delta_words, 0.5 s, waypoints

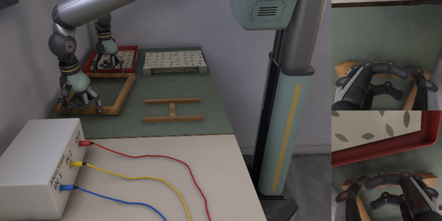R -265 463 1095, 1 100 -9, 99 -2 -12, 90, tips 0 -55 145, 23 -22 97, 0 53 146, -23 -22 97. L -300 462 781, 3 100 8, -100 3 9, 90, tips 0 55 145, 23 22 98, 0 -53 147, -23 22 98. Base. Camera 497, -2 52 85, 100 4 0

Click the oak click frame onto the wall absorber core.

R right 71 up 48 near 29 tipnear 1 cw 14 open 1t500501500i500500500m500501500r500500500 L right 4 up 47 away 13 tipaway 1 cw 13 close 1t500500500i500500500m500500500r500500500 B500500500
